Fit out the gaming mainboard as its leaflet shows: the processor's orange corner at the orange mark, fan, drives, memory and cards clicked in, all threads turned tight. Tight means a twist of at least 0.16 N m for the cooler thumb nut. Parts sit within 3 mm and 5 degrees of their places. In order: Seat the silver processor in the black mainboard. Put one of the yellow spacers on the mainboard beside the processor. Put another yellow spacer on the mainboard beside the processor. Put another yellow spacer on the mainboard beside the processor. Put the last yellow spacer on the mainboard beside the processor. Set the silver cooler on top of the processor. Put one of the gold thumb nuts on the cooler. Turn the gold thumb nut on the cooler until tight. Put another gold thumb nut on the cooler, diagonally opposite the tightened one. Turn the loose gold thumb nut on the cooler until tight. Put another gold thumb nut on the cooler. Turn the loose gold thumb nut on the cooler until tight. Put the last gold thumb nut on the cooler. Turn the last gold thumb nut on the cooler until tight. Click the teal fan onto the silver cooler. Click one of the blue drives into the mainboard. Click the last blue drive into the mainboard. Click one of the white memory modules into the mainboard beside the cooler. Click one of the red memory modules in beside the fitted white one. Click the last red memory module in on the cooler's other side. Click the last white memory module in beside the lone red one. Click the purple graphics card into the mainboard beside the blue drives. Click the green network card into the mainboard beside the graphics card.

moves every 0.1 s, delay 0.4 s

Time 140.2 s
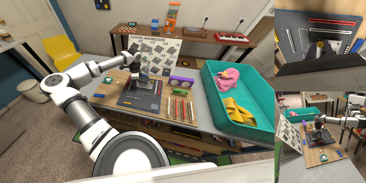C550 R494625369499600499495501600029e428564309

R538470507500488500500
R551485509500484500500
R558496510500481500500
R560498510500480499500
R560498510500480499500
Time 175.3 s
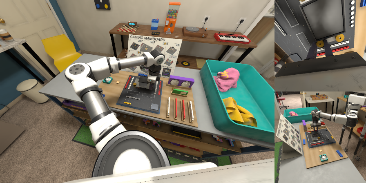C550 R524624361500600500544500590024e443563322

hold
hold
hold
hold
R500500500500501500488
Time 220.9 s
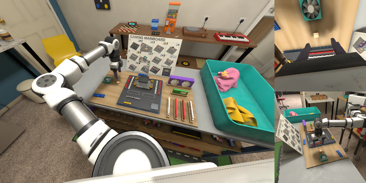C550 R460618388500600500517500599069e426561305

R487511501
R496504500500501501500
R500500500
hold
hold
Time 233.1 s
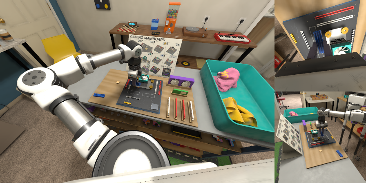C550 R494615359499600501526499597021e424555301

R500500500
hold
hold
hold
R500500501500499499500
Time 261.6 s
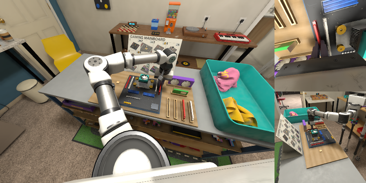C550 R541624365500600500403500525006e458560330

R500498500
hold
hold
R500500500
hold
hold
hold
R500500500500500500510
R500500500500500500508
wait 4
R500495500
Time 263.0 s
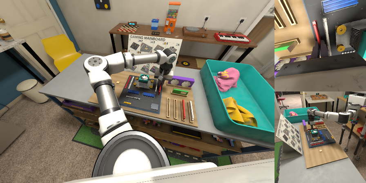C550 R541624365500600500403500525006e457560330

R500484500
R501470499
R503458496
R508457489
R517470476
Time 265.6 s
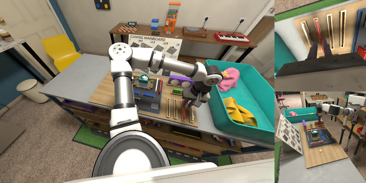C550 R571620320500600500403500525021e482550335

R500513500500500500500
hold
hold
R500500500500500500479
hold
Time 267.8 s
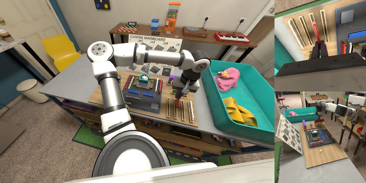C550 R555609331501600500403501525006e465547329

R456483529
R455484529
R454486530
R454490530
R454496531
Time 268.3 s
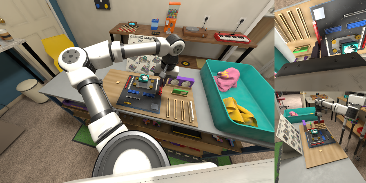C550 R533600346501600500403501525006e446547320

R454501531
R455509530
R456518529
R460527526
R463533524
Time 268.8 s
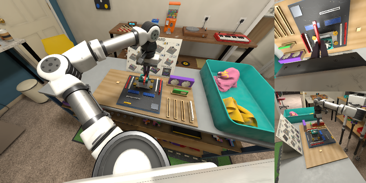C550 R510594361500600500403500525006e435549311

R468539521
R473542518
R483538512
R491530506
R497517502
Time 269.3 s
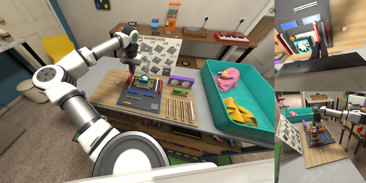C550 R490602374500600499403500525006e429556308

hold
hold
hold
R501501500500499500500
R501502501
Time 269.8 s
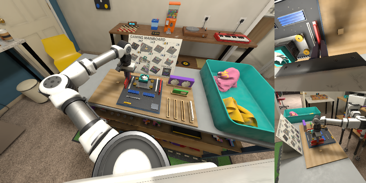C550 R480621380500600500403500525006e427565308

R501504501
R501505501
R500506500
R500506500
R500506500
R501507500
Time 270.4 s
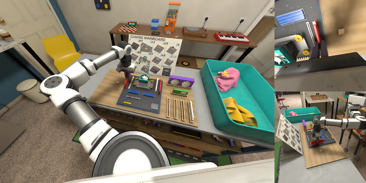C550 R481621381500600500403500524006e427565308

R500507500
R500508500
R500510500
R500513500
R500515500
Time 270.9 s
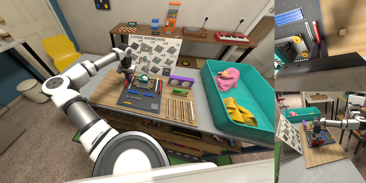C550 R481624381500600500403500525006e427567308

R500517500e499510500
R500502501
hold
hold
hold
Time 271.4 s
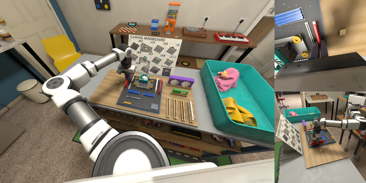C550 R481625381500600500403500524006e427567309

hold
hold
R500500500
R500499500
hold
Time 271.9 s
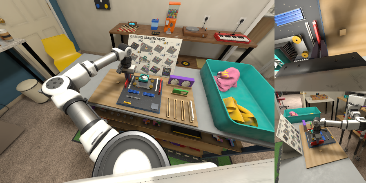C550 R481624381500600500403500525006e427567308

hold
R500499500499500500510
R500499500499500500508
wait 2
R501492500
R501478500
R503463498
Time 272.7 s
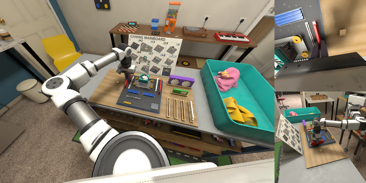C550 R481624381500600500403500525010e427567308

R507452495
R517450490500500500507
R529456483
R539467476
R545478472
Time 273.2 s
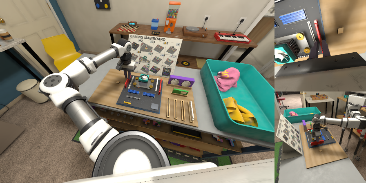C550 R481616381500600499403500524014e428563308

R549487470
R551495469
R551500468
R550504468
R550507469500500500500
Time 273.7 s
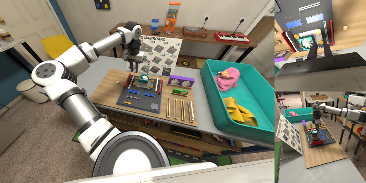C550 R494597373500600500403500524021e432551309

R550510470
R551511470
R550511470e531499522
R550511469
R550511469
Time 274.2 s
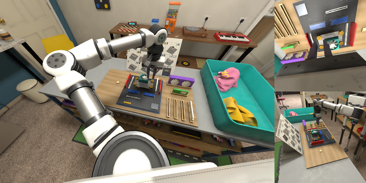C550 R522596355500600500403500524021e441546316

R550511470e541499520
R550511470e544512523
R550511470e547515522
R550511469e550509517
R548514470e550503512
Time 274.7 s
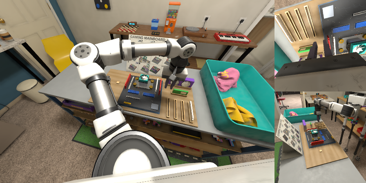C550 R547602340499600500403500524021e458545326

R546521472e549507510
R536527479e540509507
R521530488e524512505
R508523495
R502512498
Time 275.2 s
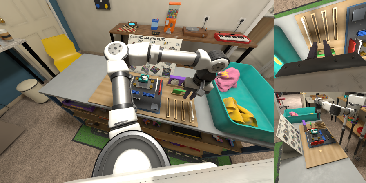C550 R572608324499600500403499525021e482549335

hold
hold
hold
R499510500500501499500
R498520500
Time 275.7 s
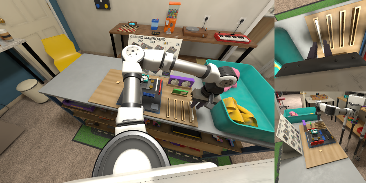C550 R582619318499600500403500524021e494553337

R498525500500501500500
R499521501
R500513500
hold
hold
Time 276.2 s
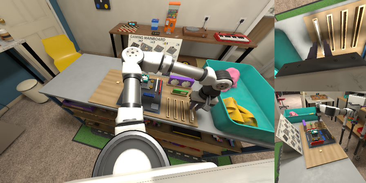C550 R582625317500600500403501525021e494555337

R500500500500500500479
hold
hold
hold
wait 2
R500497500
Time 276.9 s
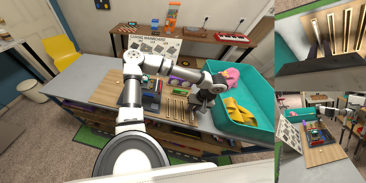C550 R582629318500600500403500526021e494557338

R500486500
R499473500
R494460504
R487454508
R474460516
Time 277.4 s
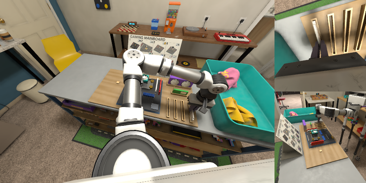C550 R582629317500600500403500526006e494557338

R463471523500500500500
R455480528
R454483530e452502489
R454485530
R454486530
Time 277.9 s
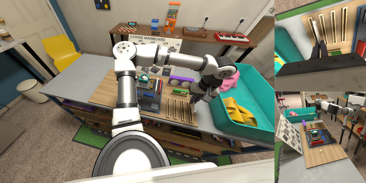C550 R574610322500600500403500526006e487549335

R453485529
R453484529
R454484530
R454485530
R454485530
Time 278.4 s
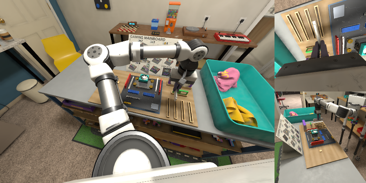C550 R554602336501600500403501526006e463549329

R454486530
R454488530
R453491530
R452495531
R452501531
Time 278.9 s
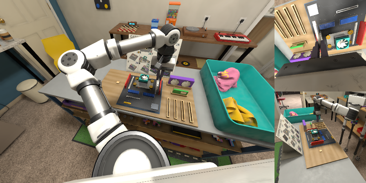C550 R528593353501600500403501526006e446549320

R454511530e486500487
R457521528e487502488
R461530526e489511493
R466538522e490521497
R477546516e491523498
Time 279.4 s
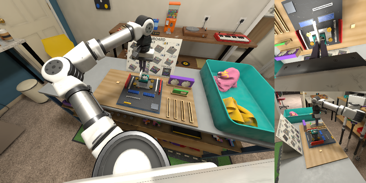C550 R504591368501600500403501526006e436552313

R487549508
R496544503
R500534501
R501518500
R500506500
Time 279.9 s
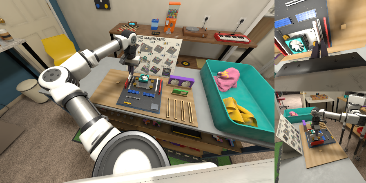C550 R488610379500600500403500526006e431558310

R500500500
hold
hold
R500500499500499500500
R500501499
R499503499500499500500
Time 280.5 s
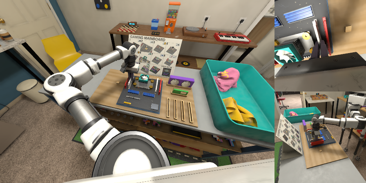C550 R487621380500600500403500526006e429565310

R500505500
R500506500
R500506500
R500506500
R500507500
R500506500
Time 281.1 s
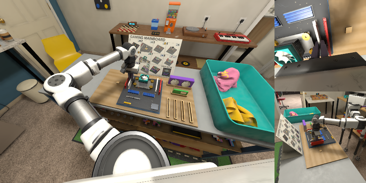C550 R487623379500600500403500524006e429565310

R500509500
R500511500
R500514500
R500515500
R500518500
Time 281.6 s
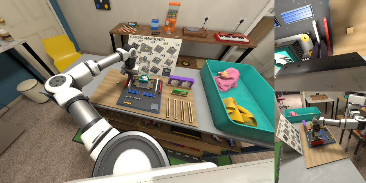C550 R487625380500600500403500525006e429566310

R500502501
hold
R500501500
hold
hold
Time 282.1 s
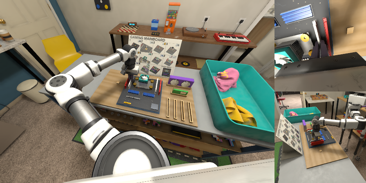C550 R487625380500600501403500525006e429567311

hold
R500500500
R500499500
R500498500
hold
hold
R500500500500500500500
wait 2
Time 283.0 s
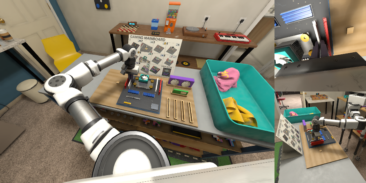C550 R487625379500600500403500525006e429566310

hold
R500500500500500500510
R500500500500500500508
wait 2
R500494500
R500481500
R501465500
R504451500500502500500
R512446499499506500532
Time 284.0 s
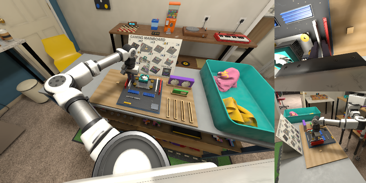C550 R487625379500600500403500525014e429566310

R524451499499512500500
R536462499500518500500
R544477499500522500500
R548489499500524500500
R550498499500525500500
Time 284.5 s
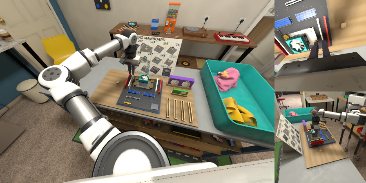C550 R490604379500600500405500530014e431557310

R550500499500525500500
R550501498500525500500
R550502498500525500500
R549502499500525500500
R549503499500525500500
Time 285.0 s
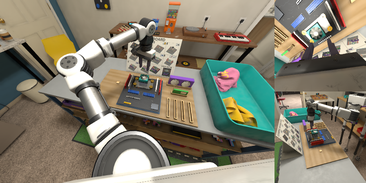C550 R513595378500600500423500564046e444552320

R550503499500525499500
R550503499500525499500
R550503499500525500500
R550503498500525500500
R550503498500525499500
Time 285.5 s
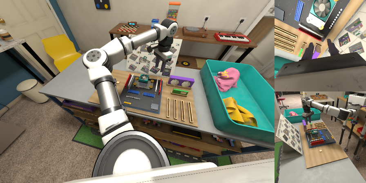C550 R538596377499600499458500591046e461553330

R549506499501524499500
R548512500501523500500
R541519499501520500500
R525526499500513500500
R510525500500506499500
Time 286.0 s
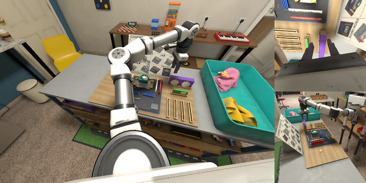C550 R563598376500600499501501600046e482555336

R502515501
R500505500
hold
hold
R500507500
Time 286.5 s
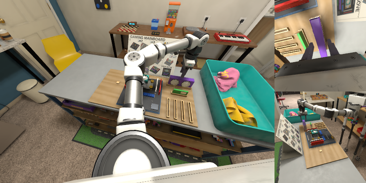C550 R577608376500600499525501597046e496560338

R500515499501499501500
R500524499
R500526499
R500524500
R500517500
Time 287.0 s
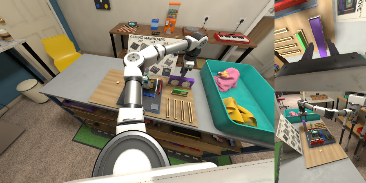C550 R577611376500600500525500597046e495561339

R500509500
R500503500
hold
R500500500500500500460
R500500500500500500460
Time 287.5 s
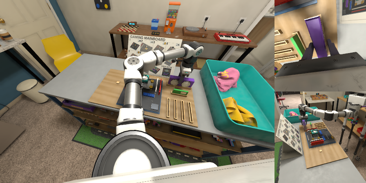C550 R577621375499600500524500597046e495566339

R500500500500500500460
hold
R500500500500500500461
hold
R500492500
R500479500
R498461499e500486498
R493449496e497479497
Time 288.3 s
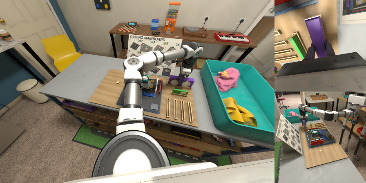C550 R577622375499600500524500597032e495566339

R483446492
R471452487
R460462483
R452471480
R448477478
